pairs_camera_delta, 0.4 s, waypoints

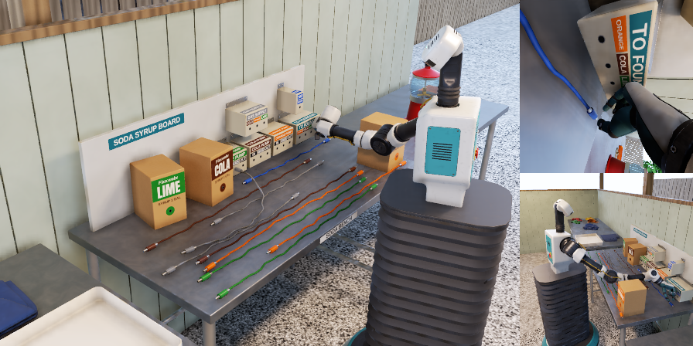R 302 -177 2649, 44 45 77, -72 -33 61, 8, tips 15 30 124, 15 64 126, 6 44 74, -10 40 66, -21 39 60. Base. Camera 1053, 1 -90 -44

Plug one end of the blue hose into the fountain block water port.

position x=+0 y=+31 z=+15 rotation rx=+0.0 ry=-0.5 rz=-0.2 grip=+1 thumb thumb_x=+0 thumb_y=+0 thumb_z=+1 index index_x=+0 index_y=+1 index_z=+0 middle middle_x=+0 middle_y=+0 middle_z=+1 ring ring_x=+0 ring_y=+0 ring_z=+0 little little_x=+1 little_y=+0 little_z=-1
